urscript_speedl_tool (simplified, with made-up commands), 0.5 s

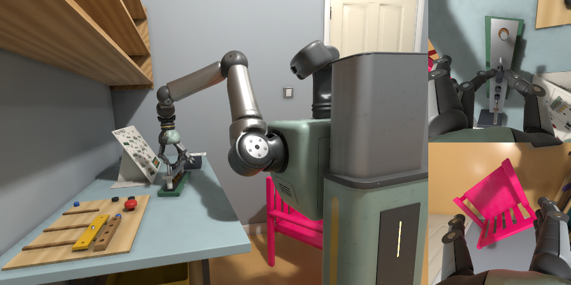R 627 204 1188, 0 100 0, -96 0 -27, 126, tips 0 -75 145, 23 74 147, 0 74 147, -23 74 147. L -194 222 909, 4 100 -1, -100 4 6, 12, tips 0 16 145, 23 -87 141, 0 -13 147, -23 -89 140. Base. Camera 338, -1 15 99, 100 6 0

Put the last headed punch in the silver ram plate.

right: speedl(in_tool([0.000, 0.000, 0.000, 0.00, 0.00, 0.00]), a=5)
right: rq_move(0)
right: set_thumb([0.000, 0.000, 0.000])
right: set_index([0.000, 0.000, 0.000])
right: set_middle([0.000, 0.000, 0.000])
right: set_ring([0.000, 0.000, 0.000])
left: speedl(in_tool([-0.001, 0.001, 0.021, 0.00, 0.00, 0.00]), a=5)
left: rq_move(255)
left: set_thumb([0.000, 0.000, 0.000])
left: set_index([0.000, 0.000, 0.000])
left: set_middle([0.000, 0.000, 0.000])
left: set_ring([0.000, 0.000, 0.000])
set_base([0.000, 0.000, 0.000])
